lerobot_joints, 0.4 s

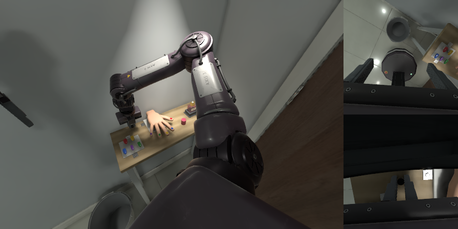R joints -50 133 38 103 -60 8 164, 533 -319 833, 21 -9 -97, -42 -91 0, 13. L joints 149 -8 -136 66 -77 74 145, 513 19 1107, 0 0 -100, 0 -100 0, 110. Torso joints 592. Base. Head -57 41. Camera 103 -73 1310, 41 -62 -67, -83 -55 0
{"right_j1.pos": -50.1, "right_j2.pos": 133.2, "right_j3.pos": 38.0, "right_j4.pos": 102.9, "right_j5.pos": -60.1, "right_j6.pos": 8.1, "right_j7.pos": 164.4, "right_grip.pos": 12, "left_j1.pos": 148.9, "left_j2.pos": -7.8, "left_j3.pos": -136.2, "left_j4.pos": 65.6, "left_j5.pos": -77.0, "left_j6.pos": 73.5, "left_j7.pos": 145.5, "left_grip.pos": 100, "t1.pos": 591.7, "forward.pos": 0.0, "left.pos": 0.0, "turn_left.pos": 0.0, "pan.pos": -56.6, "tilt.pos": 41.5}

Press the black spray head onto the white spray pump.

{"right_j1.pos": -37.5, "right_j2.pos": 131.0, "right_j3.pos": 38.4, "right_j4.pos": 103.6, "right_j5.pos": -69.8, "right_j6.pos": 16.4, "right_j7.pos": 160.1, "right_grip.pos": 0, "left_j1.pos": 148.9, "left_j2.pos": -7.9, "left_j3.pos": -136.3, "left_j4.pos": 65.5, "left_j5.pos": -77.0, "left_j6.pos": 73.6, "left_j7.pos": 145.5, "left_grip.pos": 100, "t1.pos": 591.6, "forward.pos": 0.0, "left.pos": 0.1, "turn_left.pos": 0.0, "pan.pos": -56.5, "tilt.pos": 41.4}
